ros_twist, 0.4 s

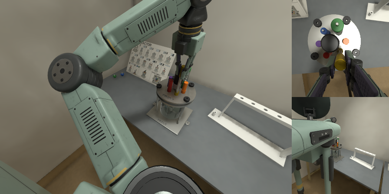R 646 38 1114, 14 -6 -99, -39 -92 0, 18. Base. Head 22 45. Camera 232 30 1351, 66 26 -70, 37 -93 0

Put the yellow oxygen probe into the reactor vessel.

twist: {linear: {x: -0.002, y: 0.002, z: -0.141}, angular: {x: 0.00, y: 0.01, z: 0.00}}
gripper: {position: 0.000}
cmd_vel: {linear: {x: 0.000, y: 0.000}, angular: {z: 0.000}}
head: {pan: 0.00, tilt: 0.00}
